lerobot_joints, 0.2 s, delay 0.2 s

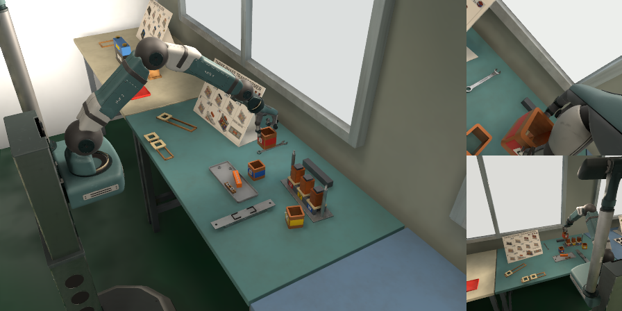R joints 6 40 88 15 -7, 721 -53 1099, -1 -7 -100, 100 0 -1, 35, tips 15 12 124, 14 79 125, 6 45 63. Torso joints 778. Base. Camera -70 -1201 1994, 39 71 -59, 87 -49 -1
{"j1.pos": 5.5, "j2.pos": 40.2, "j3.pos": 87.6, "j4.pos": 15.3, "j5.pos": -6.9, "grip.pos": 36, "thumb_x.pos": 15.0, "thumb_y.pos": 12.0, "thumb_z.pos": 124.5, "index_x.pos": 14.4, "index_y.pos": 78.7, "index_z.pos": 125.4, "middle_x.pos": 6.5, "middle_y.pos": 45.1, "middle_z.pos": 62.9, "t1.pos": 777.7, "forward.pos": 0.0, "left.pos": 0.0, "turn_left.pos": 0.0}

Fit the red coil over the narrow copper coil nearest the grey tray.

{"j1.pos": 5.5, "j2.pos": 39.5, "j3.pos": 87.9, "j4.pos": 15.4, "j5.pos": -6.9, "grip.pos": 21, "thumb_x.pos": 16.0, "thumb_y.pos": 34.9, "thumb_z.pos": 120.5, "index_x.pos": 17.4, "index_y.pos": 55.7, "index_z.pos": 120.4, "middle_x.pos": 6.5, "middle_y.pos": 44.3, "middle_z.pos": 63.5, "t1.pos": 764.9, "forward.pos": 0.2, "left.pos": 0.0, "turn_left.pos": 0.0}
